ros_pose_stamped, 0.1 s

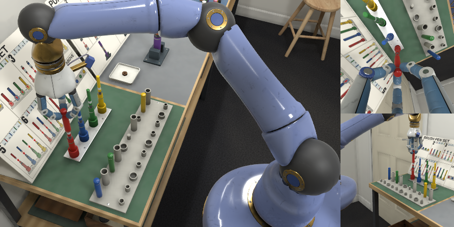R 624 -5 194, 1 -1 -100, -50 86 -1, 11, tips 0 -13 146, 13 7 146, -11 7 146. Base. Camera 257 420 801, 15 -64 -75, -95 -31 7
pose: {position: {x: 0.6238, y: -0.0051, z: 0.1940}, orientation: {x: -0.261, y: 0.965, z: -0.004, w: 0.002}}
gripper: {position: 0.0109}
thumb: {thumb_x: 0.0000, thumb_y: -0.0127, thumb_z: 0.1458}
index: {index_x: 0.0126, index_y: 0.0067, index_z: 0.1462}
middle: {middle_x: -0.0115, middle_y: 0.0066, middle_z: 0.1459}
base: {forward: 0.0000, left: 0.0000, turn_left: 0.000}

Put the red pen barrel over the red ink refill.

pose: {position: {x: 0.6240, y: -0.0050, z: 0.1777}, orientation: {x: -0.261, y: 0.965, z: -0.004, w: 0.003}}
gripper: {position: 0.0000}
thumb: {thumb_x: 0.0000, thumb_y: -0.0055, thumb_z: 0.1422}
index: {index_x: 0.0022, index_y: 0.0003, index_z: 0.1403}
middle: {middle_x: -0.0009, middle_y: 0.0022, middle_z: 0.1402}
